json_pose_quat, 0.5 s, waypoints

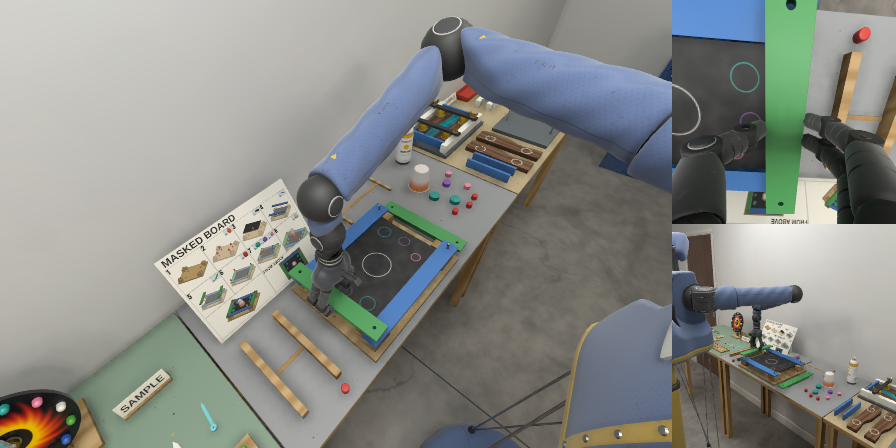R 657 -74 1001, 1 1 -100, 15 99 1, 44, tips 0 -33 176, 15 33 178, -15 34 178. Base. Camera 375 257 1773, 41 -53 -74, -83 -55 -7
{"arm": {"position": [0.657, -0.074, 1.001], "rotation": [0.004, 0.078, 0.997, 0.005], "gripper": 0.044, "thumb": [0.000, -0.033, 0.176], "index": [0.015, 0.033, 0.178], "middle": [-0.015, 0.034, 0.178]}, "base": [0.000, 0.000, 0.000]}

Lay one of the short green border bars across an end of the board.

{"arm": {"position": [0.657, -0.073, 1.001], "rotation": [0.003, 0.082, 0.997, 0.006], "gripper": 0.029, "thumb": [0.000, -0.009, 0.168], "index": [0.015, 0.014, 0.173], "middle": [-0.015, 0.015, 0.174]}}
